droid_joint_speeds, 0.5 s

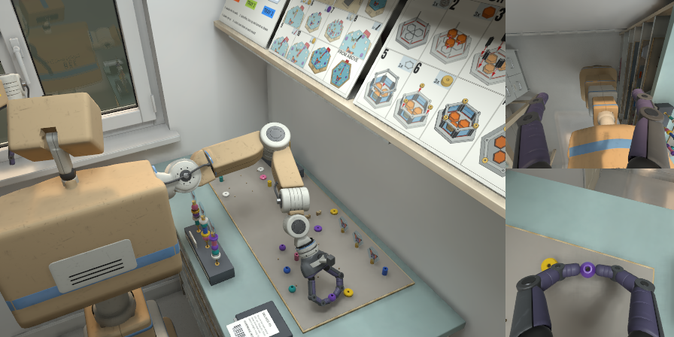R joints 150 81 58 115 29 -22 -24, -331 -566 33, -61 -16 -78, -25 97 0, 19, tips 0 -21 130, 0 14 130. L joints 157 -8 -144 77 -35 76 -88, 397 98 320, 0 0 -100, 0 -100 0, 126, tips 0 75 146, 0 -74 147. Torso joints 473. Base. Camera -953 -87 1001, 77 -32 -56, -42 -91 -5

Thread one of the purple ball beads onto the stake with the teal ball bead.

[-0.06, -0.64, 0.29, 0.28, -0.02, 0.30, -0.35, 0.87, 0.000, 0.000, 0.000, 0.000, 0.003, 0.001, 0.00, 0.00, 0.00, 0.00, 0.00, 0.00, 0.00, 0.00, 0.000, 0.000, 0.000, 0.000, 0.000, 0.000, 0.000, 0.000, 0.000, 0.000]
